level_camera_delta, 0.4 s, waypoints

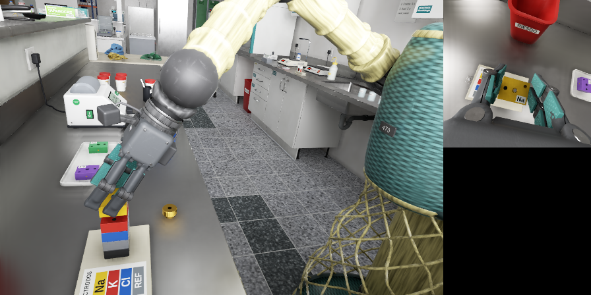R -165 274 381, -54 83 -15, -27 0 96, 53. Camera 413, 4 42 91, 100 -10 0

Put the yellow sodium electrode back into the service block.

R500504499500500500492
